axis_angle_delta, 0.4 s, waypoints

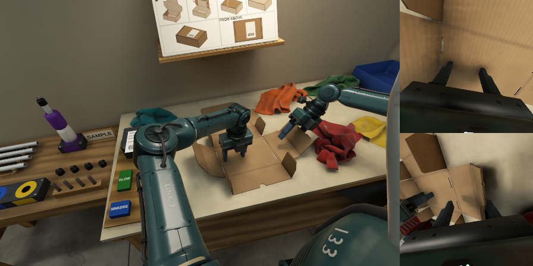R 526 -195 45, -3 50 -86, 5 -86 -50, 62. L 513 30 15, 1 0 -100, 5 -100 0, 62. Base. Camera 83 212 600, 71 -9 -70, -20 -98 -7

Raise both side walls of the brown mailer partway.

right position: 0.0 2.8 4.5; rotation: -0.98 0.19 -0.08 0.8; gripper: 6.2
left position: 0.0 0.0 -1.1; rotation: -0.99 0.13 -0.02 0.5; gripper: 6.2
base: 0.0 0.0 0.0
